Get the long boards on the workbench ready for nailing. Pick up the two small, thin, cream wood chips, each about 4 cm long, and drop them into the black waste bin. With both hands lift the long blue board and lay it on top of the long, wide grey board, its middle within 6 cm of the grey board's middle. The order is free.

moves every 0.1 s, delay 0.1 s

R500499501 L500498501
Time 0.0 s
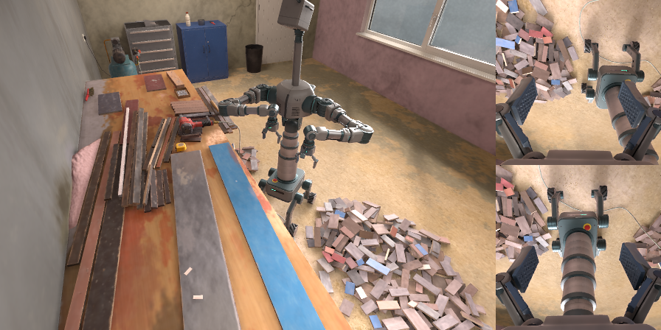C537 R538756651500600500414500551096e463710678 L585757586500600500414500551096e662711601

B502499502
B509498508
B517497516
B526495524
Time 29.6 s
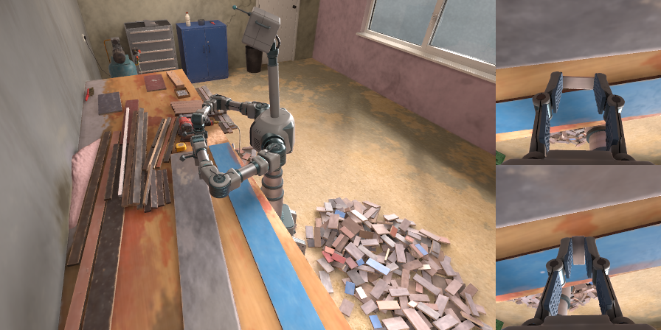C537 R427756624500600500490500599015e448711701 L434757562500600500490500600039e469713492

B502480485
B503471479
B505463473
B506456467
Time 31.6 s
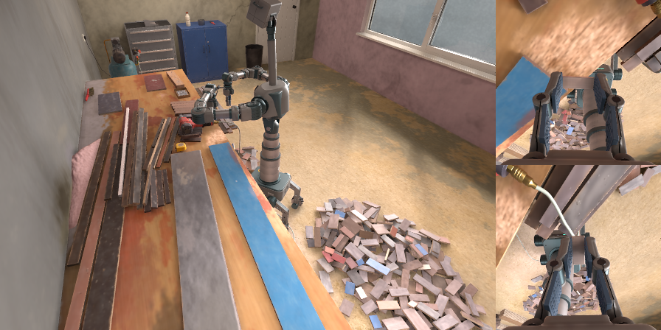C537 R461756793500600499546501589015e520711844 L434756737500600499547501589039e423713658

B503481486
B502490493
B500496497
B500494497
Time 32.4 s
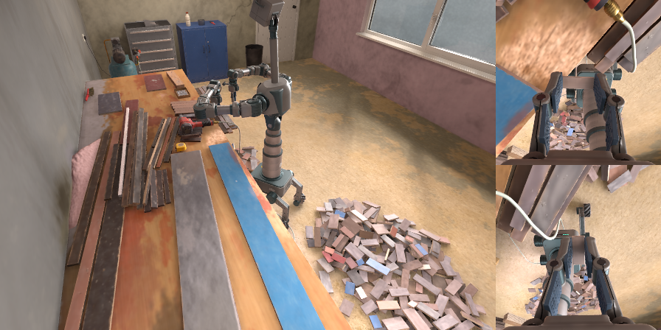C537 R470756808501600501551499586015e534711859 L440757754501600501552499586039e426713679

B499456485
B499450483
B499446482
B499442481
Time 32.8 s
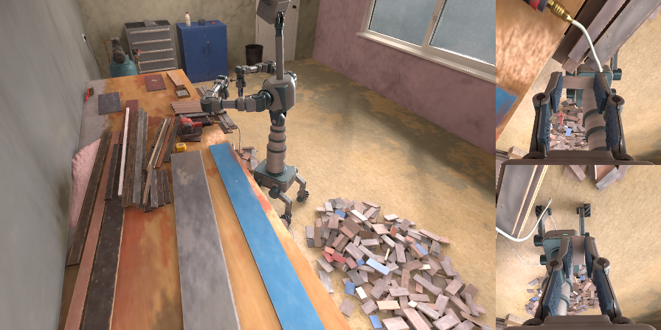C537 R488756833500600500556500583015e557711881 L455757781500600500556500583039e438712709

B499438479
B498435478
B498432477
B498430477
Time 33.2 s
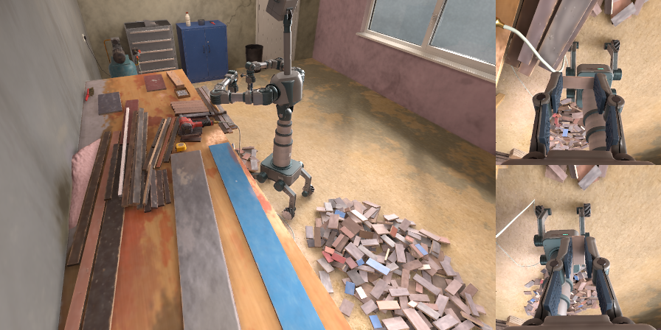C537 R507756856500600500560500580015e576711899 L471757806500600500561500579039e448713732

B499430477
B499431477
B498433477
B498435478
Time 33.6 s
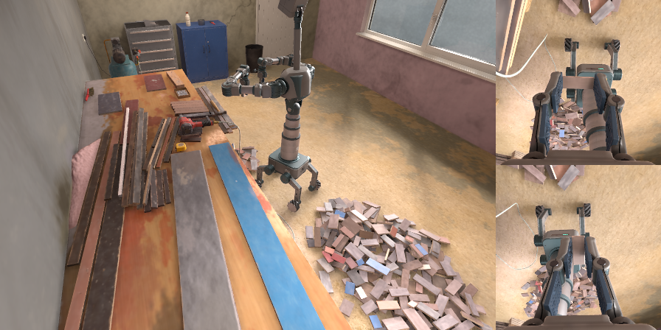C537 R534756886500600500566500575015e605711922 L494757838500600500566500575039e466713765

B499438480
B499442481
B499448482
B499453484
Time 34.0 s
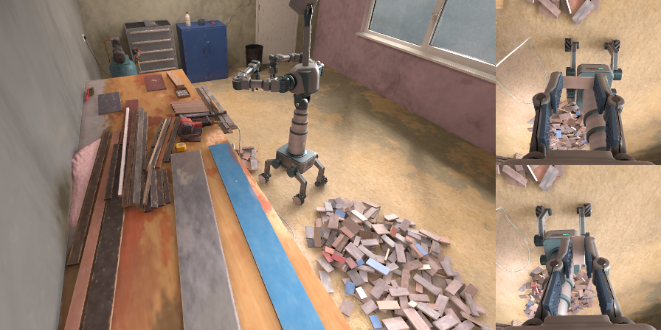C537 R562756912500600499571501570015e638711945 L519757868500600500571500570039e487713799

B499459486
B499466489
B500473491
B500480493
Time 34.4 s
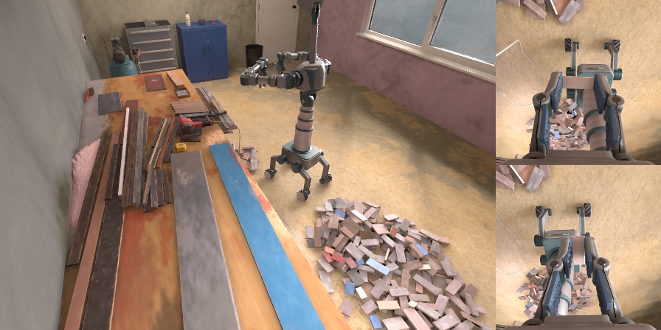C537 R578756925500600499574501568015e651711953 L533756882500600500574501567039e496713811

B500488496
hold
B503495500
B508487501
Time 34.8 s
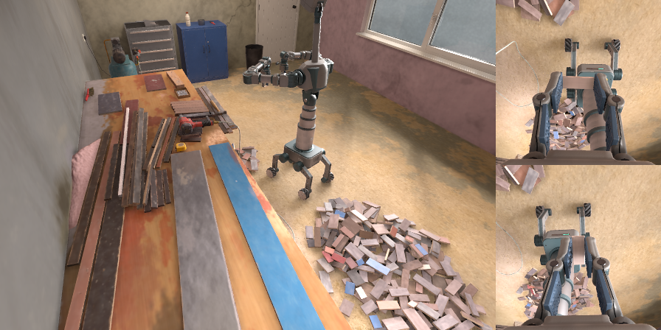C537 R583756930500600499574501567015e657711957 L538756888500600500575501566039e500713817

B514477502
B519468502
B523460502
B527454503
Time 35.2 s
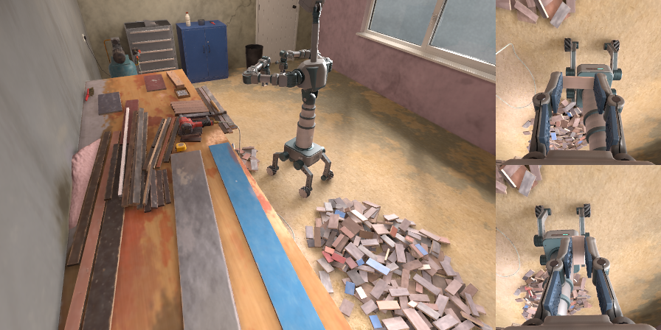C537 R584756938501600501574499567015e660711967 L539757895501600501575499567039e503713828

B530450503
B533448503
B534446503
B534445503
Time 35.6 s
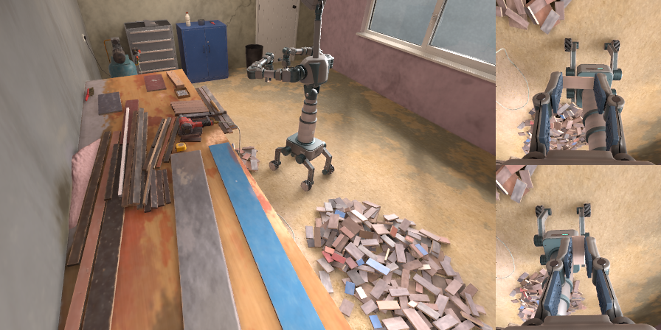C537 R592756964500600500574500568015e667711992 L548756921500600500574500567039e511713852

B534445503
B533447503
B531450503
B528454503
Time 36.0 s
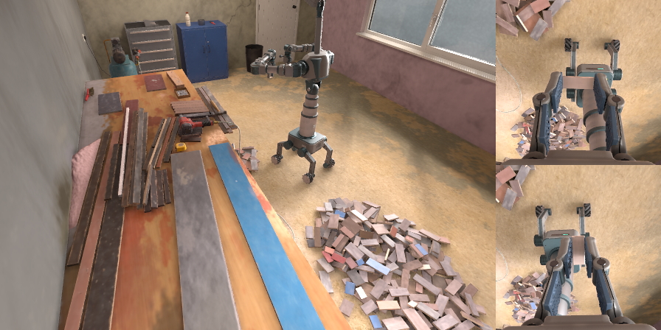C537 R599756990500600500573500568015e673711999 L555757947500600500573500568039e519713877

B524460502
B520468501
B515476501
B509484501
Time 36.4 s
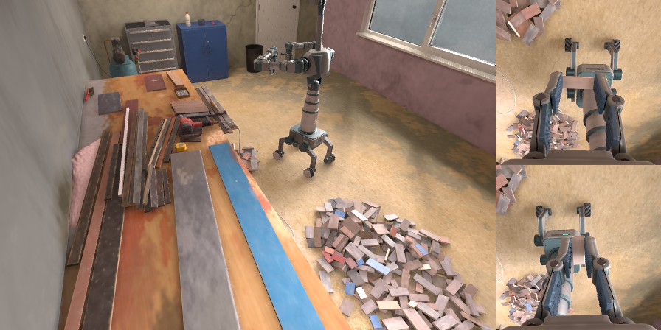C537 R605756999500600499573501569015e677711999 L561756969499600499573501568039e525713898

L498499496 B504493501
B502498500
B504498500
B507495500
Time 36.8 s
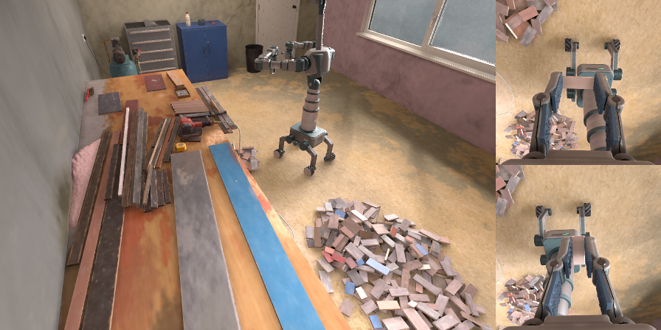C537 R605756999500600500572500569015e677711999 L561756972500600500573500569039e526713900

B510492500
B513489500
B516486501
B520485501
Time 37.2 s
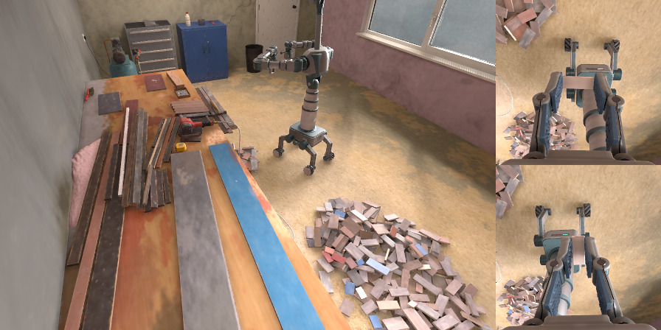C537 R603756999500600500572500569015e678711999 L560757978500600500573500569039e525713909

B523484501
B525482500
B528480500
B531478501
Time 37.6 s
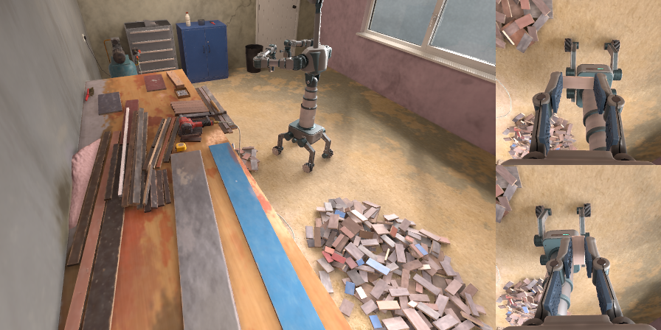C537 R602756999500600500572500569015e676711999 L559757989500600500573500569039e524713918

B534476501
B536473501
B538471501
B541470501
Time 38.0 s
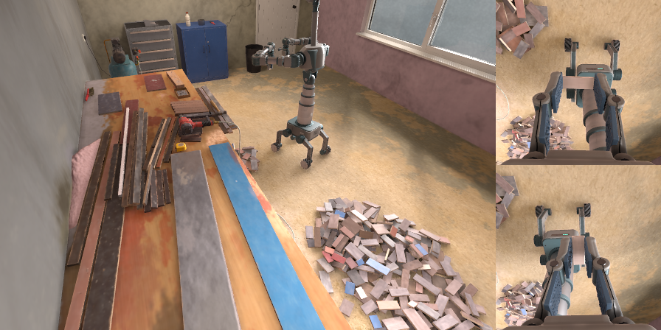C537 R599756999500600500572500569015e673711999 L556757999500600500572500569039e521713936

B544468501
B545466501
B547465501
B549464501
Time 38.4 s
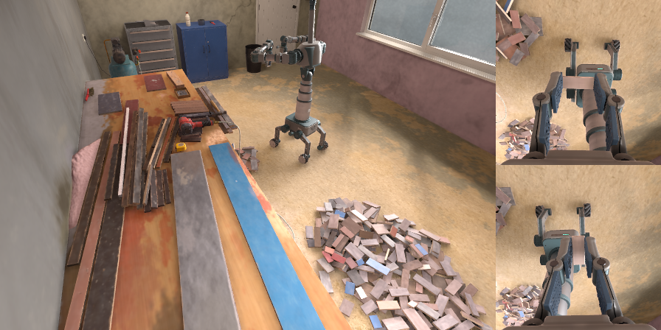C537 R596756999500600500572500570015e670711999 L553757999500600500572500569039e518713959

B551463501
B553461501
B554460501
B555459502
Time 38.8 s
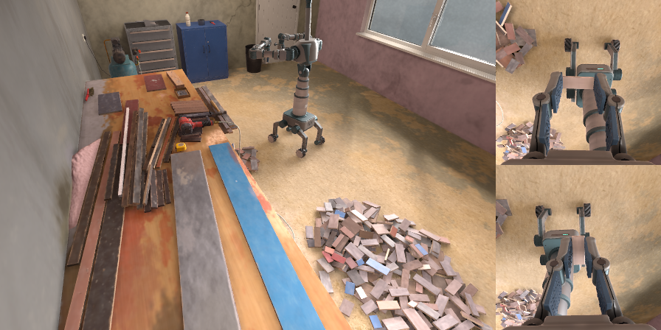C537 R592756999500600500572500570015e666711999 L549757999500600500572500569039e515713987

B557458502
B558458501
B558457501
B559457501
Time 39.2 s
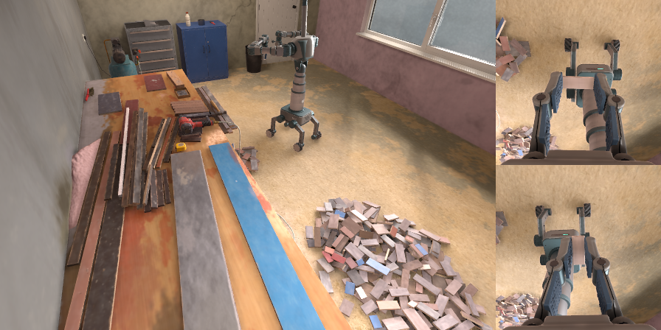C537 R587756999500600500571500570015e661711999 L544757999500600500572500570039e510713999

B559456501
B560456501
B560456502
B560456502
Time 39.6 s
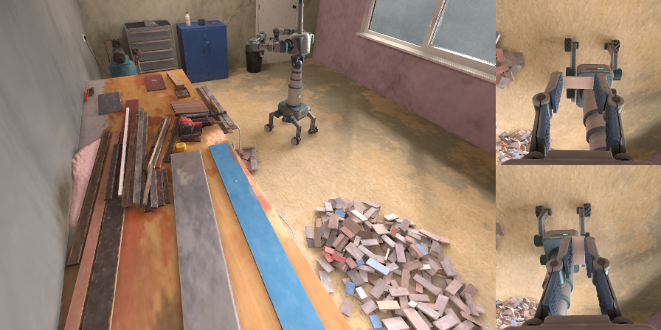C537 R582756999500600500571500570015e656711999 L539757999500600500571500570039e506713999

B559456501
B559456501
B559457501
B558457502
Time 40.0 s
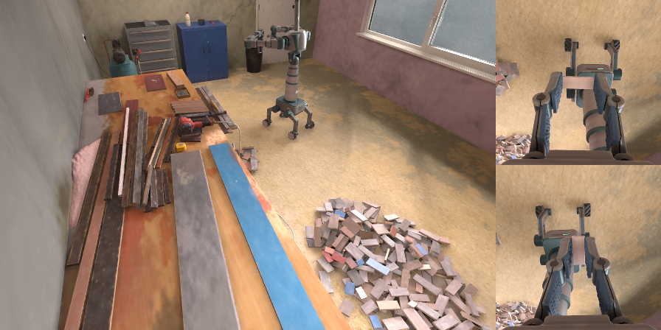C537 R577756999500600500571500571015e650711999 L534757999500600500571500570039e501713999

B557458502
B556459501
B555460501
B554460501
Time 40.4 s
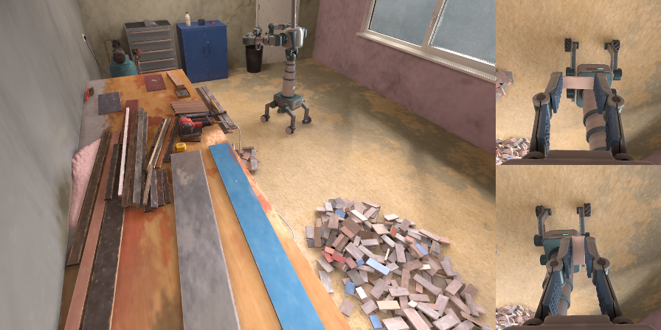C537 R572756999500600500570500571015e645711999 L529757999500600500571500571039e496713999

B553461501
B551463501
B549464501
B547465501
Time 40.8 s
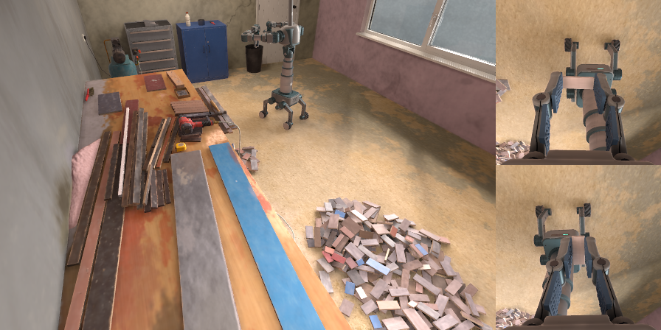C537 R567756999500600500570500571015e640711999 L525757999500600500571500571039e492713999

B545467501
B543469501
B540470501
B538471501
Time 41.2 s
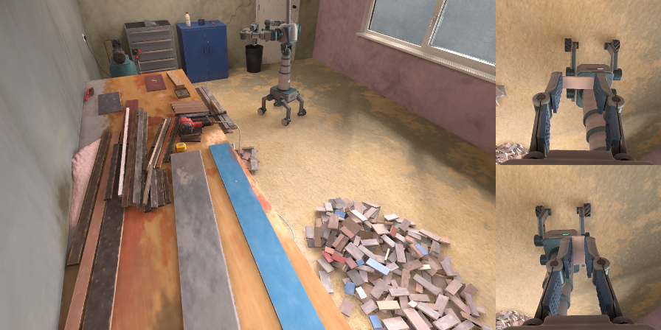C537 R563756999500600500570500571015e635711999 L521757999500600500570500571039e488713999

B536473501
B533476501
B530478501
B527480501
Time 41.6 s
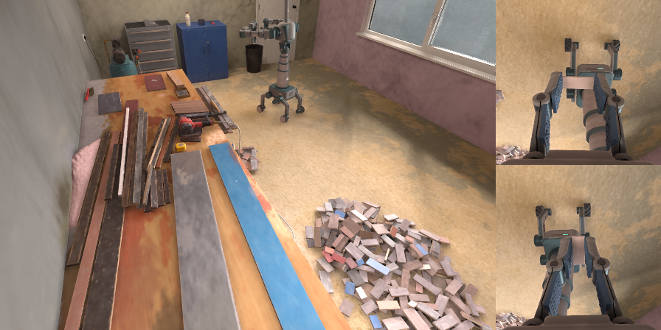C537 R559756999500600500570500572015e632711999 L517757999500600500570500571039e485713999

B525482500
B522484500
B519486500
B516488501
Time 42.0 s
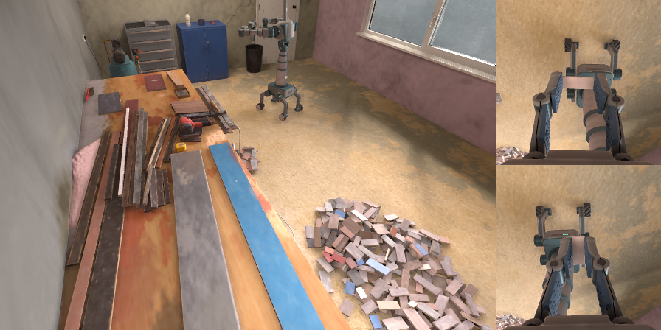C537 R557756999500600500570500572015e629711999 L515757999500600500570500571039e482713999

B513490501
B510493500
B506496500
B503498500
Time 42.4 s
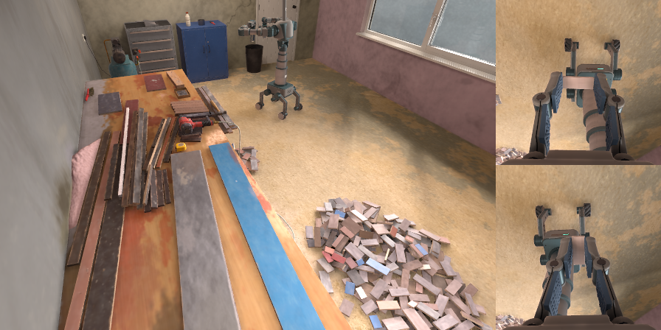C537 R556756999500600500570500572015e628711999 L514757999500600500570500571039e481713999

B502499500
B503498499
B506496499
B510495498
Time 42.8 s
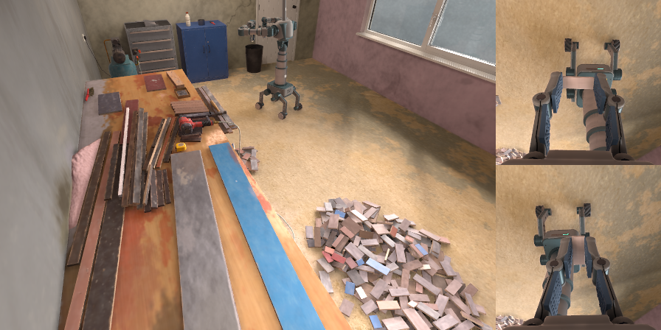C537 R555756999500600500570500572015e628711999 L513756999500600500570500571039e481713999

B514493497
B518491497
B522489496
B525488495
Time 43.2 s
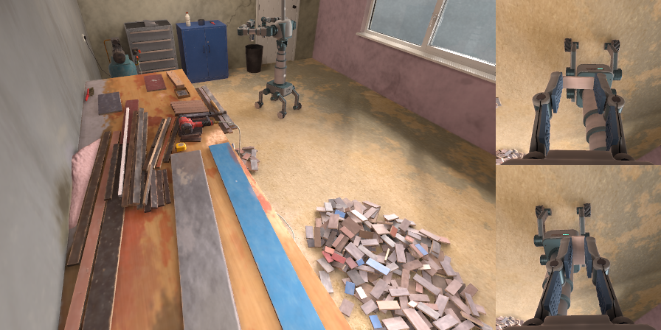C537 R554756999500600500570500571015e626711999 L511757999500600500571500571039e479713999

B528486495
B531485494
B534483493
B537482493
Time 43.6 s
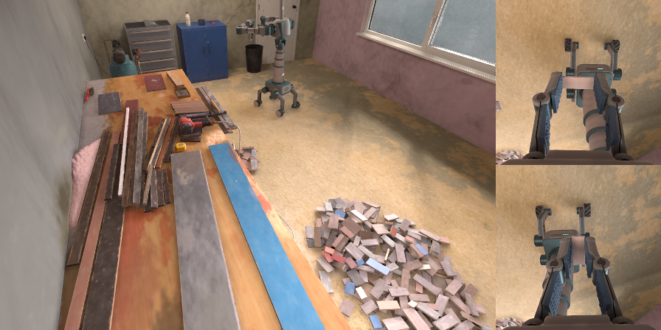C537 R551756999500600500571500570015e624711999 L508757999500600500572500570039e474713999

B540480493
B543478492
B546477491
B548476490
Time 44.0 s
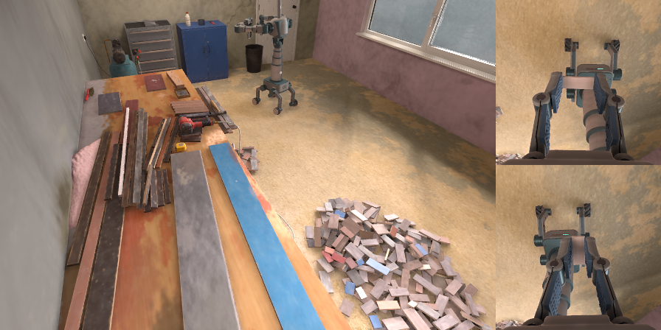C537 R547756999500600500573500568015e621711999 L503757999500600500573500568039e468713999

B551475490
B553473490
B555472490
B557471489
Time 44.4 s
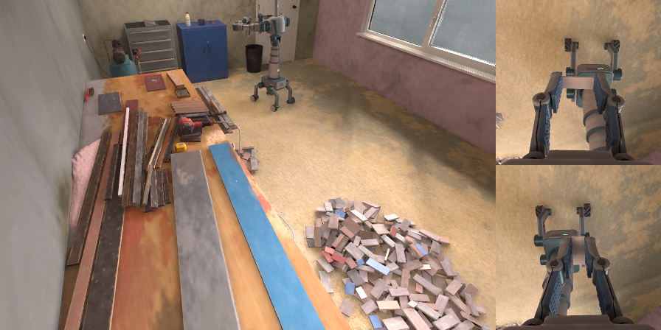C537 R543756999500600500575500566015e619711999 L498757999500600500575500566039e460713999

B559471488
B560470488
B561469488
B563468488
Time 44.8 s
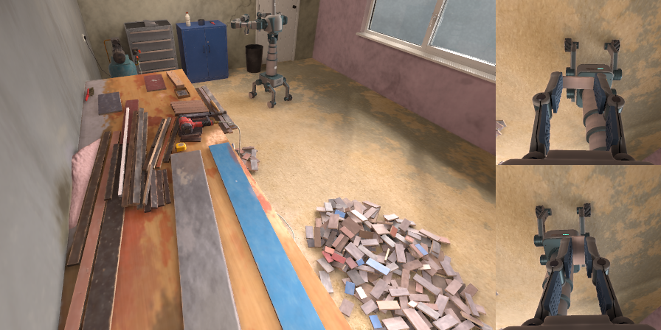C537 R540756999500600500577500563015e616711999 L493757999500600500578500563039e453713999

B564468488
B565467488
B565467488
B566467487
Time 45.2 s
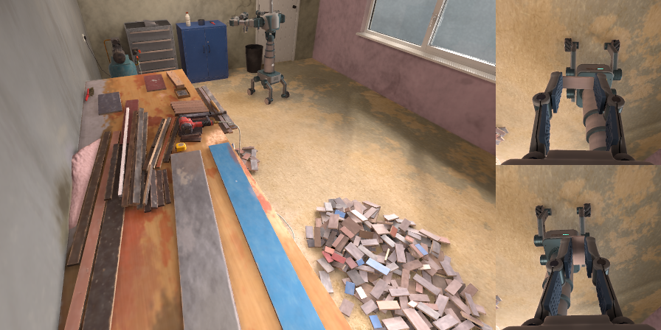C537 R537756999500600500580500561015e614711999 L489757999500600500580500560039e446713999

B566467487
B567466487
B566466487
B566467487
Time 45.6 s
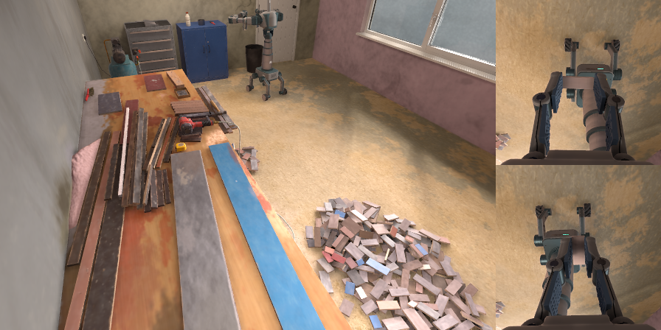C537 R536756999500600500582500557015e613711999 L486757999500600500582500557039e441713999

B565467488
B565467488
B564468488
B563469488
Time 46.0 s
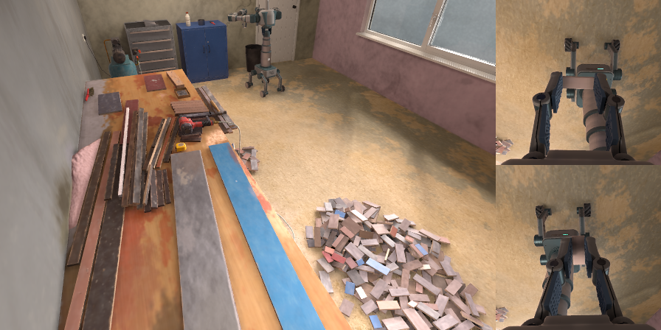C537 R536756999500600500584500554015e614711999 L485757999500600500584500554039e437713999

B561469488
B560469488
B558470489
B557472489
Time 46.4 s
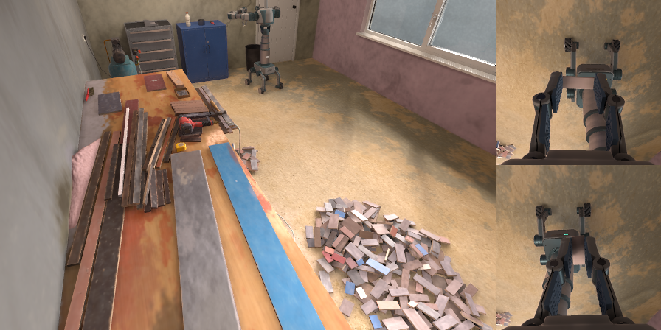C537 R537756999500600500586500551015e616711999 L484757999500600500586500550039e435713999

B555473489
B553474490
B550474490
B548476491
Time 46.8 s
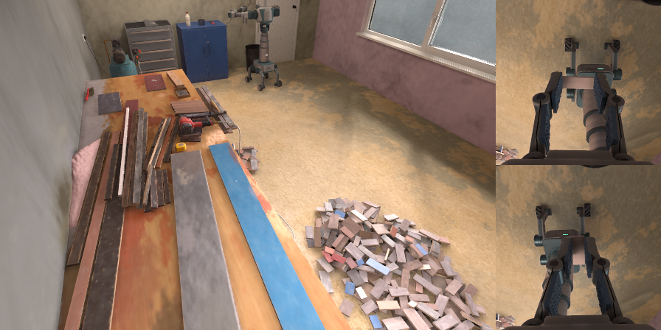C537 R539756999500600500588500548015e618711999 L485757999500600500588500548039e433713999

B545477491
B543478492
B540480492
B537482493
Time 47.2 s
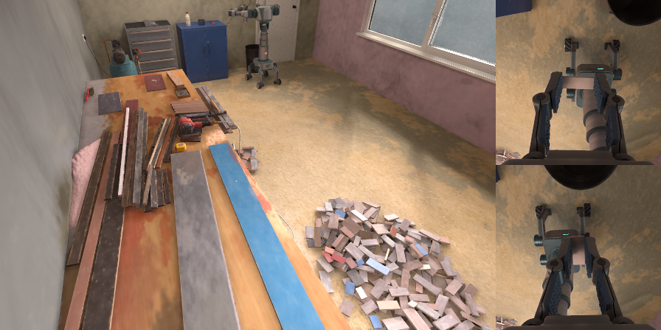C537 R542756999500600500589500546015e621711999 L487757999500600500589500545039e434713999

B534483494
B531485494
B527487494
B524488495
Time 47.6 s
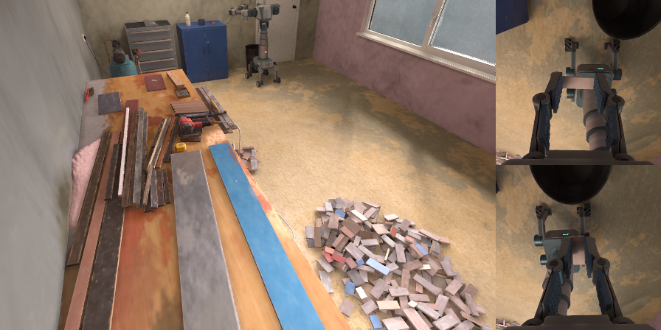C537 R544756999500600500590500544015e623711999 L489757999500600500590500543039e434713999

B521489496
B518491497
B514493498
B510495498
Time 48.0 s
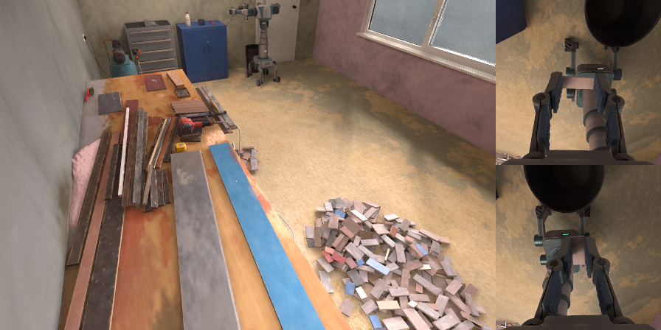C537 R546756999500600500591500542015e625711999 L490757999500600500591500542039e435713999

B506497498
B503499499
hold
hold
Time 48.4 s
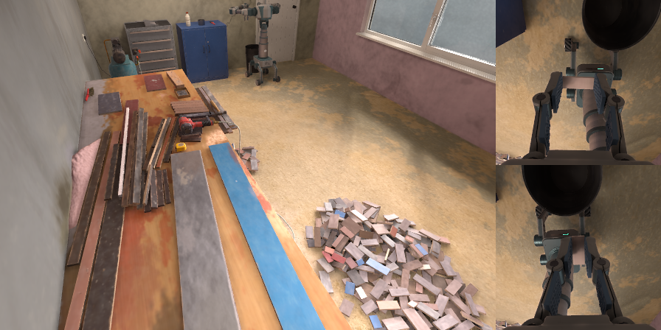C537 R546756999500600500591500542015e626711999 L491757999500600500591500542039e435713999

hold
hold
R500506499501500500500 L502506501501501500500
R500514499502499501500 L504514502502502501500
